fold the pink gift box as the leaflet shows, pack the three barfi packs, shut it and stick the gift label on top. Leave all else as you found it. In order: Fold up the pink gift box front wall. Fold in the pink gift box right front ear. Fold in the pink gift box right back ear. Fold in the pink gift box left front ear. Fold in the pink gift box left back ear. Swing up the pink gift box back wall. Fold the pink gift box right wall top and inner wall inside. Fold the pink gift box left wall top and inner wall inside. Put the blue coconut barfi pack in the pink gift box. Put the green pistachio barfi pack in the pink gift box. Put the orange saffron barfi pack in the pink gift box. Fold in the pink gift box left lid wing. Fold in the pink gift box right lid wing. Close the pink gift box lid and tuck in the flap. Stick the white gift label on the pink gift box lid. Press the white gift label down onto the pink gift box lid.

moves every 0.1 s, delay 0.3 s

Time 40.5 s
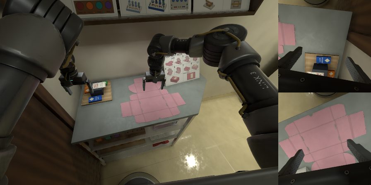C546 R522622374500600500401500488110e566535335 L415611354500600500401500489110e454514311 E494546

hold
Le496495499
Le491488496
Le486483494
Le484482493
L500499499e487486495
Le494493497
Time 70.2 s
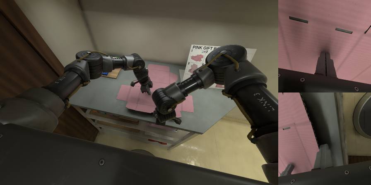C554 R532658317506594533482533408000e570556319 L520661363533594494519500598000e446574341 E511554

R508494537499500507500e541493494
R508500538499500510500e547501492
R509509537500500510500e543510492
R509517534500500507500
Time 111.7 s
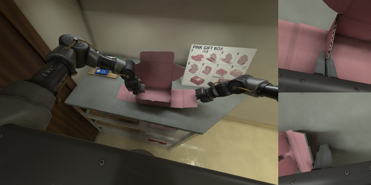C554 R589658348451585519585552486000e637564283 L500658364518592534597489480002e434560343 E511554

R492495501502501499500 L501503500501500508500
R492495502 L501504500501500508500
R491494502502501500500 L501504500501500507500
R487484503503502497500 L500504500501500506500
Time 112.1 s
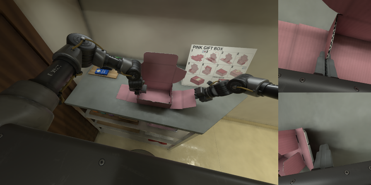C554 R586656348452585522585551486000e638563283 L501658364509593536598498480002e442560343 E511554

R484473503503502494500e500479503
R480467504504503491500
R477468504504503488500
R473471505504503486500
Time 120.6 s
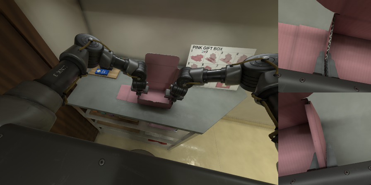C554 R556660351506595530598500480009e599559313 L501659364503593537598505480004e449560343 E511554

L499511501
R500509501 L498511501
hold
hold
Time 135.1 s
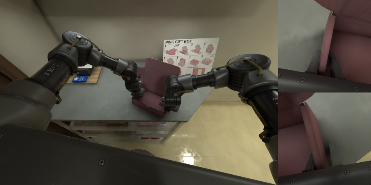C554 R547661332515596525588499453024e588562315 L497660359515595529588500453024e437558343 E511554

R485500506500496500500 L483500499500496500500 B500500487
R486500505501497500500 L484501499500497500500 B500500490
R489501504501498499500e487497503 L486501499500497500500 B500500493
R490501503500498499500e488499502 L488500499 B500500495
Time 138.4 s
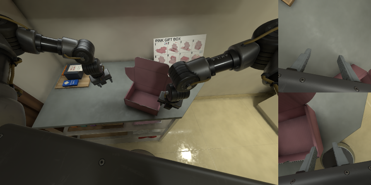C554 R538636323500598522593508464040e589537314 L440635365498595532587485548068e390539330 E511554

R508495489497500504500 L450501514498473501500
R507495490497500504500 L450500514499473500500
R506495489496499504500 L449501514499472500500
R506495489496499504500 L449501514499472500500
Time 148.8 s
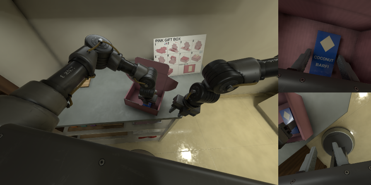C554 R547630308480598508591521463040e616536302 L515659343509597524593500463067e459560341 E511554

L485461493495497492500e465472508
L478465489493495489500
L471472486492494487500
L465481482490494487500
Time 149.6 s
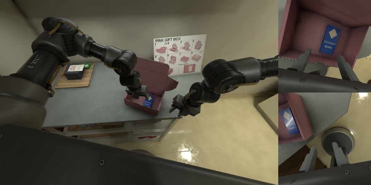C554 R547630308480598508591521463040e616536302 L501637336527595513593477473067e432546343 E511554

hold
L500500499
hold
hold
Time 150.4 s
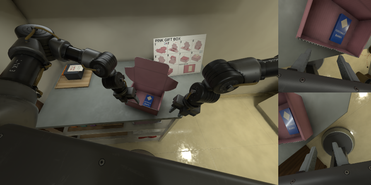C554 R547630308480598508591521463040e616536302 L490636329534594505592467481067e410550340 E511554

B500500475
R502500499 B500500470
L501500500 B500500465
B500500459
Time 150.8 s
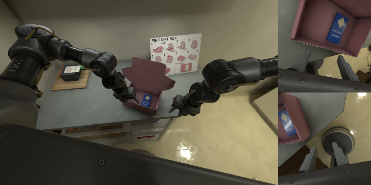C554 R547630308481598508591521463040e615536303 L490636329535594505592467481067e409550339 E511554

B500500453
B500500448
L501500499 B500500444
B500500439
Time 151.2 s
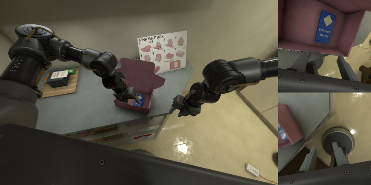C554 R547630308481598508591521463040e615536304 L490636329535594505592467481067e408550338 E511554

B500500435
B500500431
B500500427
R501500499 B500500424
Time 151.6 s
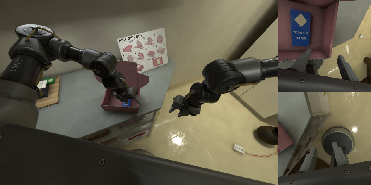C554 R547630308481598508591521463040e614536305 L490636329534594505592467481067e407550337 E511554

B500500422
B500500418
B500500417
B500500415
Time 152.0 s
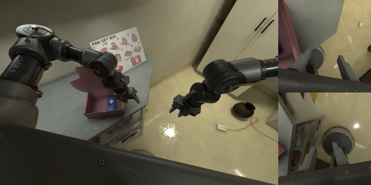C554 R547630308480598508591521463040e614536306 L490636329534594505592467481067e407550337 E511554

L501499500 B500500415
B500500414
B500500413
L500500499 B500500413
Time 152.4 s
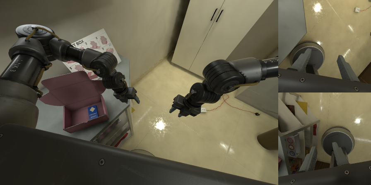C554 R547630308480598508591521463040e614536306 L490636329534594505592467481067e406550337 E511554

B500500414
B500500416
B500500417
B500500419
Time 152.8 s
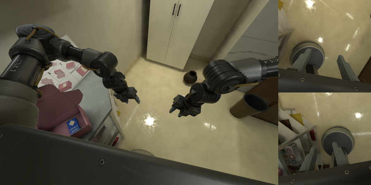C554 R547630308480598508591521463040e614536306 L490636329534594505592467481067e407550337 E511554

B500500421
B500500424
B500500428
B500500432
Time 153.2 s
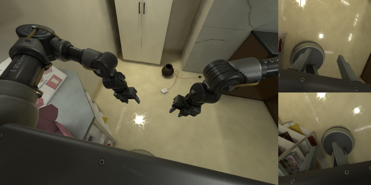C554 R547630308480598508591521463040e614536306 L490636329534594505592467481067e407550337 E511554

B500500435
L499500500 B500500441
B500500445
B500500450
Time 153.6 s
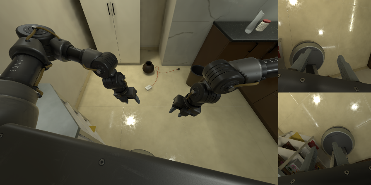C554 R547630308480598508591521463040e614536305 L490636329534594505592467481067e408550338 E511554

B500500455
R499500500 B500500460
B500500465
L499500499 B500500472
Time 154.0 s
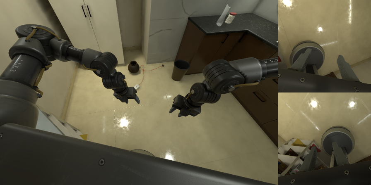C554 R547630308480598508591521463040e615536304 L490636329534594505593467481067e408550338 E511554

B500500478
R499499500 B500500484
R498499501 L498500500 B500500490
B499500496
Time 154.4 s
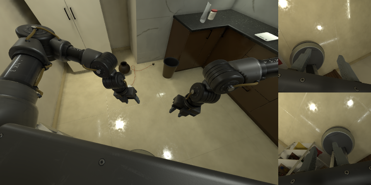C554 R547630308480598508591521463040e615536303 L490636329534594505593467481067e409550339 E511554

B491500499
R500500499 L500499500 B477500500
B462500501
B451500501
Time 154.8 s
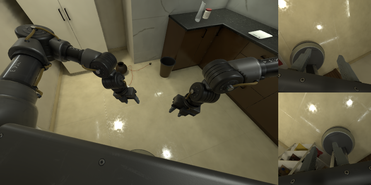C554 R547630308480598508591521463040e616536302 L490636329534594505593467481067e410550339 E511554

B445500500
B444500500
B450500500
B460500500
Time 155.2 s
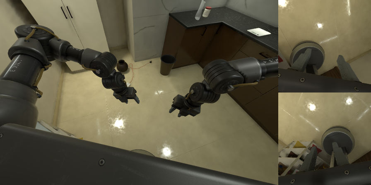C554 R547630308480598507591521463040e616536305 L490636329534594505592467481067e410550342 E511554

B474500500
B489500500
B498500502
B501500505
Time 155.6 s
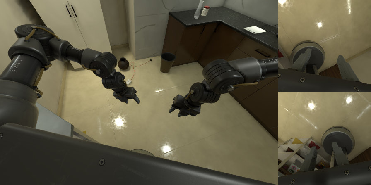C554 R547629309481598508591521463040e617536305 L490636329534594505592467481067e410550342 E511554

B501500509
B500500512
B500500515
B500500516
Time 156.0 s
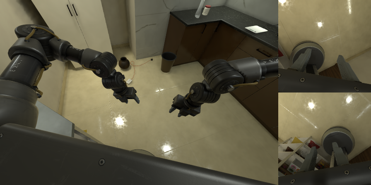C554 R547630308480598508591521463040e616536301 L490636329534594505593467481067e410550339 E511554

B500500516
B500500515
B500500514
B500500513
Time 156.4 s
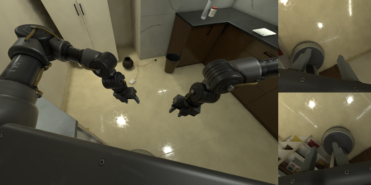C554 R547629308481598508591521463040e617536302 L490636329534594505592467481067e411550341 E511554

B500500510
B500500507
hold
hold
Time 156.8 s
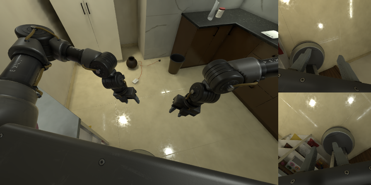C554 R547630308480598508591521463040e616536302 L490636329534594505592467481067e410550340 E511554

hold
hold
hold
hold
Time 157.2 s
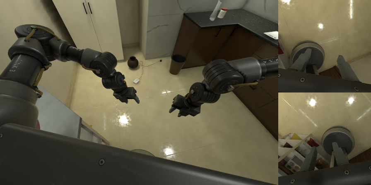C554 R547630308480598508591521463040e616536302 L490636329534594505592467481067e410550339 E511554

hold
hold
hold
hold
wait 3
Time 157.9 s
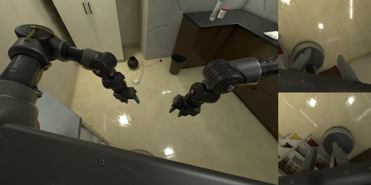C554 R547630308480598508591521463040e616536302 L490636329534594505592467481067e410550340 E511554

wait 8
B503500500
B512500500
B522500500
B524500500
B515500500
B506500501
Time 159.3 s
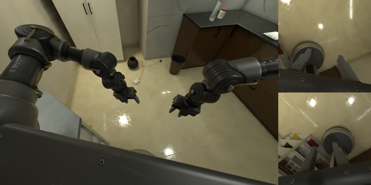C554 R547629309481598508591521463040e616536304 L490636330534594505592467481067e410550341 E511554

B500500503
B499500505
B499500508
B499500510
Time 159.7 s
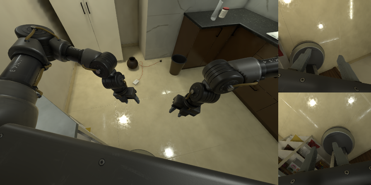C554 R547630307480598507591521463040e615536299 L490637328534594504593467481067e409550337 E511554

B499500513
B500500514
B500500515
B499500516
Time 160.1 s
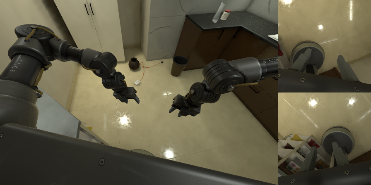C554 R547629308480598508591521463040e616536303 L490636329534594505592467481067e410550340 E511554

B498500517
B499500517
B499500517
B499500517
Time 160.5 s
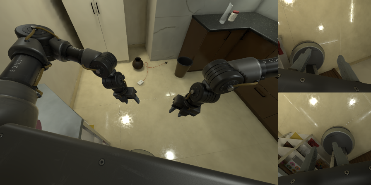C554 R547629308481598508591521463040e616536303 L490636329534594505592467481067e410550340 E511554

B499500516
B500500514
B500500513
B499500511
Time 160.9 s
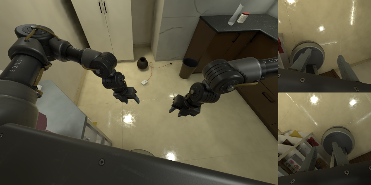C554 R547630308480598508591521463040e616536302 L490636329534594505592467481067e410550339 E511554

B499500509
B500500506
B500500504
hold
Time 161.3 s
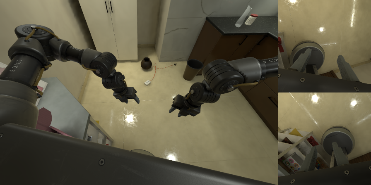C554 R547630308480598508591521463040e616536302 L490636329534594505592467481067e410550339 E511554

hold
hold
hold
hold
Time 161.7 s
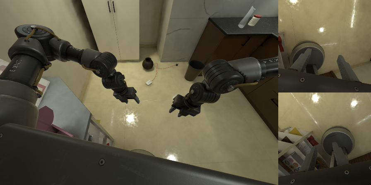C554 R547630308481598508591521463040e616536302 L490636329534594505592467481067e410550340 E511554

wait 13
B501500500
B506500500
B514500500
B516500500
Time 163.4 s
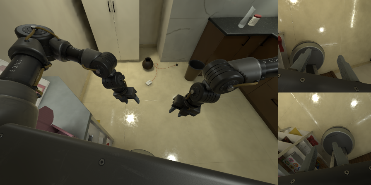C554 R547630308480598508591521463040e616536302 L490636329534594505592467481067e410550340 E511554

hold
B502500502
B499500504
B499500508
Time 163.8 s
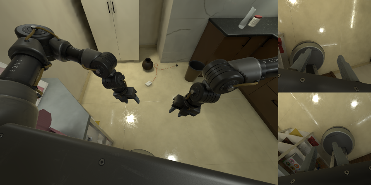C554 R547630308480598508591521463040e616536301 L490636329534594505592467481067e410550338 E511554

B500500511
B500500513
B500500514
B500500516
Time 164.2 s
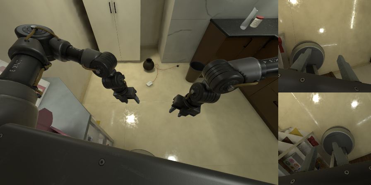C554 R547629309480598508591521463040e617536303 L490636330534594505592467481067e411550342 E511554

B500500517
B500500517
B500500516
B500500515
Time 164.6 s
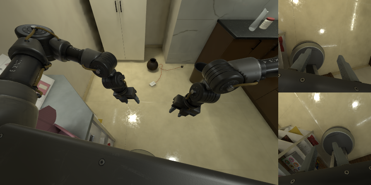C554 R547630308480598508591521463040e616536301 L490636329534594505592467481067e411550340 E511554

B500500514
B500500511
B500500509
B500500507
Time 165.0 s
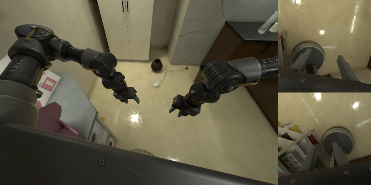C554 R547630308480598508591521463040e616536301 L490636329534594505592467481067e410550340 E511554

hold
hold
hold
hold
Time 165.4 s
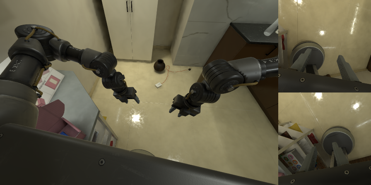C554 R547629308481598508591521463040e616536302 L490636329534594505592467481067e410550340 E511554

hold
hold
hold
hold
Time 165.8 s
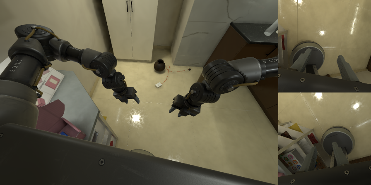C554 R547630308480598508591521463040e616536302 L490636329534594505592467481067e410550340 E511554

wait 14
B500500497
B501500487
B503500472
L502500500 B505500458
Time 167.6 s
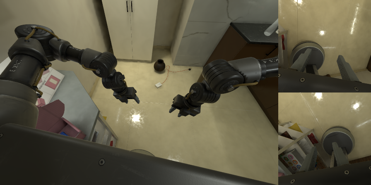C554 R547630308480598508591521463040e616536302 L490636329534594505592467481067e410550340 E511554

R503501500 B506500446
B507500437
R502500499 B508500430
L501499499 B508499426
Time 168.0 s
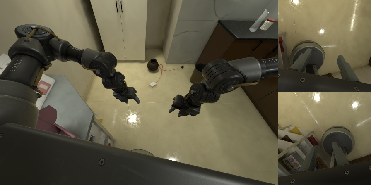C554 R547629308481598508591521463040e615536305 L490636329535594505592467481067e408550338 E511554

B508499426
B508499429
B508500433
L499500500 B506500442
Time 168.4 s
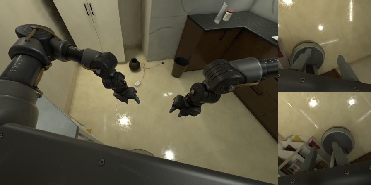C554 R547630308481598508591521463040e614536305 L490636329534594505592467481067e407550337 E511554

B505500451
B504500464
R498499499 L498500499 B503500479
B501500494
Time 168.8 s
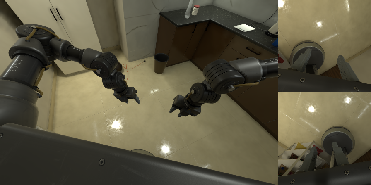C554 R547630308480598508591521463040e614536304 L490636329534594505593467481067e408550337 E511554

R498500501 B500500508
B500500521
B500500533
R498500500 L498500500 B500500545
